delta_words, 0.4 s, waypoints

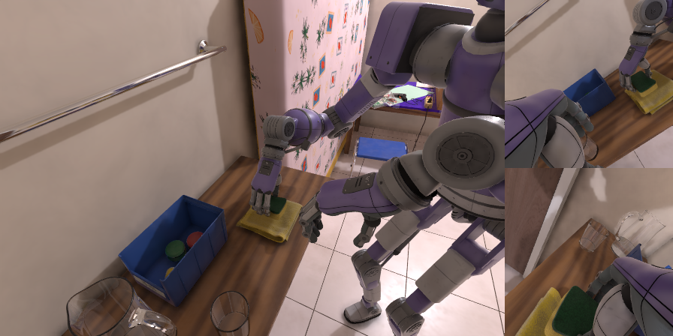R 17 522 530, 0 100 0, -47 0 -88, 50, tips 15 11 125, 21 77 126, 4 76 125, -13 72 122. L 118 340 273, -1 100 0, 88 1 -48, 51, tips 15 -14 124, 21 -80 126, 4 -80 126, -13 -80 122. Camera 622, -4 59 81, 100 7 0

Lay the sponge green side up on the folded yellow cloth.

R right 8 down 49 away 37 tipaway 0 close 15t500505500i500498500m500499500r500498499 L right 0 open 1t500500500i500500500m500500500r500500500
